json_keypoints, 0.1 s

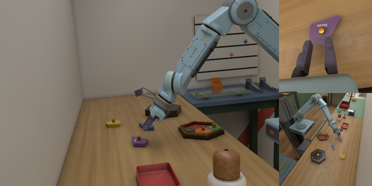R 702 -14 68, 63 -6 -78, -10 -99 0, 24. Camera 827 1020 404, -10 -97 -20, -99 12 -7
{"arm": {"points": [626.9, -6.3, 161.5, 704.1, 8.1, 68.2, 699.7, -36.1, 68.2]}}

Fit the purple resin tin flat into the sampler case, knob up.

{"arm": {"points": [628.4, -6.1, 158.6, 705.7, 8.4, 65.3, 701.3, -35.8, 65.4]}}
